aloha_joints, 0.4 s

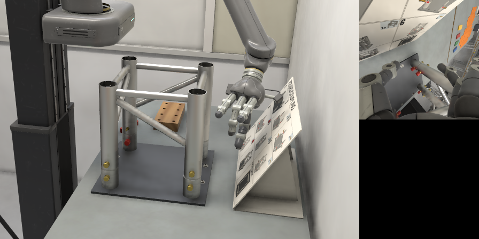R joints -47 75 -43 102 2 46 101, 514 -84 169, -17 -65 -74, -19 -71 67, 96, tips 0 -61 175, 30 125 157, 0 59 178, -30 125 157. Torso joints 980. Base. Camera 512 -1360 775, -12 91 -41, 99 14 4
[-0.812, 1.307, -0.759, 1.777, 0.027, 0.802, 1.769, 0.63, 0.000, -0.061, 0.175, 0.030, 0.125, 0.157, 0.000, 0.059, 0.178, -0.030, 0.125, 0.157, 0.980, 0.000, 0.000, 0.000]

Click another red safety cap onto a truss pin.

[-0.571, 1.151, -0.650, 1.773, -0.010, 0.874, 1.472, 0.63, 0.000, -0.062, 0.175, 0.030, 0.124, 0.157, 0.000, 0.059, 0.178, -0.030, 0.125, 0.157, 0.980, 0.000, 0.000, 0.000]
